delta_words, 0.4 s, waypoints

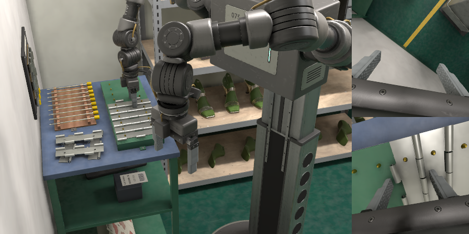R -209 1056 1794, 0 100 0, 25 0 -97, 72. L -17 691 909, 0 100 0, 66 0 -75, 110. Base. Camera 1105, -1 54 84, 100 2 0

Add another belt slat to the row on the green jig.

R left 8 up 22 near 16 L right 0 B500500500
